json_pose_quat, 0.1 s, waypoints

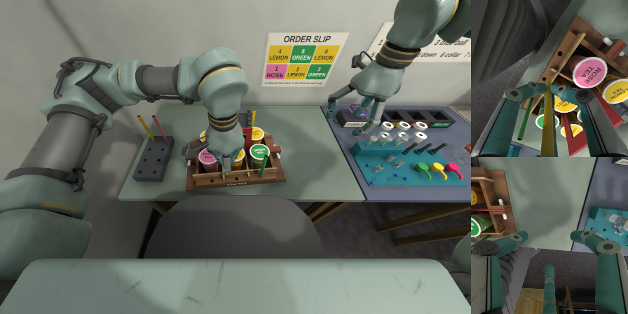R 445 -320 214, 0 0 -100, -41 -91 0, 77, tips 0 -47 147, 40 23 147, -40 23 147. L 349 24 140, 0 1 -100, 40 92 0, 7, tips 0 11 146, 11 -6 146, -9 -5 146. Base. Head 0 54. Camera 99 -2 512, 59 0 -81, 0 -100 0
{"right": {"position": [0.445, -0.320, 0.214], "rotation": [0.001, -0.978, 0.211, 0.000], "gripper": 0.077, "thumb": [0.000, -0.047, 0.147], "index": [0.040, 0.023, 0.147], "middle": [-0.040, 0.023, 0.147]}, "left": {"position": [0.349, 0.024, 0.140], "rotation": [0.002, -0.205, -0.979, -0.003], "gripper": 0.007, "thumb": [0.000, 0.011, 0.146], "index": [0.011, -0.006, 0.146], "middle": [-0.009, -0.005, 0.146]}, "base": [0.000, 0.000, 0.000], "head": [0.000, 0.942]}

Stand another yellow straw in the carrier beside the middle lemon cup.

{"right": {"position": [0.445, -0.319, 0.215], "rotation": [0.000, -0.978, 0.211, -0.001], "thumb": [0.000, -0.046, 0.147]}, "left": {"position": [0.352, -0.004, 0.101], "rotation": [0.000, -0.211, -0.978, -0.001], "gripper": 0.000, "thumb": [0.000, 0.008, 0.145], "index": [0.008, -0.005, 0.144], "middle": [-0.005, -0.003, 0.144]}, "head": [-0.003, 0.941]}
